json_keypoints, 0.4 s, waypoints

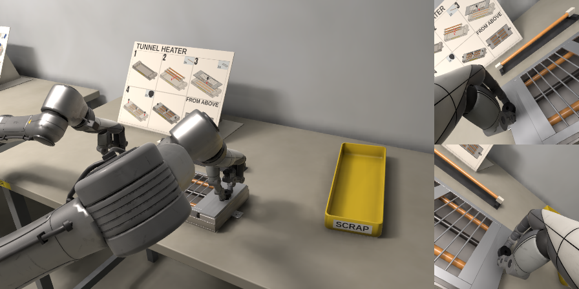R 617 -414 54, 0 0 -100, 100 -6 0, 5, tips 17 39 133, 16 72 135, 7 48 68, -11 46 60. L 637 -58 54, 0 0 -100, -100 6 0, 6, tips 17 -38 133, 16 -71 135, 7 -48 68, -11 -46 60. Base. Camera -92 -833 605, 76 46 -46, 49 -87 -6
{"right": {"points": [617.3, -413.7, 174.1, 604.8, -413.3, 54.1, 629.8, -414.7, 54.1], "thumb": [16.8, 39.1, 132.9], "index": [16.0, 72.2, 134.6], "middle": [7.1, 48.3, 67.9], "ring": [-10.8, 46.2, 59.9]}, "left": {"points": [637.0, -57.8, 173.9, 624.0, -56.9, 53.9, 649.7, -58.4, 53.9], "thumb": [16.6, -37.6, 132.7], "index": [16.2, -70.8, 134.8], "middle": [7.1, -48.4, 67.9], "ring": [-11.3, -46.2, 59.9]}, "base": [0.0, 0.0, 0.000]}

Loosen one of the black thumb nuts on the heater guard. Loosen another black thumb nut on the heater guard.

{"right": {"points": [621.5, -413.6, 174.7, 611.7, -413.2, 54.7, 631.7, -414.4, 54.7], "thumb": [16.8, 38.2, 132.8], "index": [16.1, 71.3, 134.6], "middle": [7.0, 47.1, 69.4], "ring": [-10.8, 46.1, 60.2]}, "left": {"points": [640.2, -58.2, 174.9, 630.1, -57.6, 54.9, 650.1, -58.7, 54.9], "thumb": [16.6, -36.7, 132.7], "index": [15.3, -70.9, 134.8], "middle": [7.0, -47.9, 68.3], "ring": [-11.3, -46.1, 60.2]}, "base": [-0.1, 0.0, 0.000]}
